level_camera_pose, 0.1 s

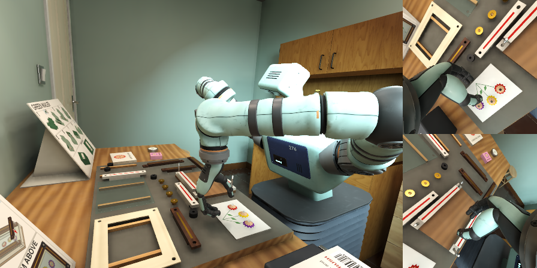R 36 197 614, 16 94 -31, -38 35 86, 38, tips 13 14 104, 18 64 105, 3 64 105. L 63 245 432, 60 76 23, 69 -64 33, 38, tips 13 -14 104, 18 -64 105, 4 -65 105. Base. Camera 1131, 1 19 98, 100 -5 0
R509549403516594469462535586038t500500500i500500500m500500500 L516561358560576523569436533038t500500500i500500500m500500500 B500500500

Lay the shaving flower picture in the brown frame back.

R513550397508591460488541590038 L516562358560576523569436533038
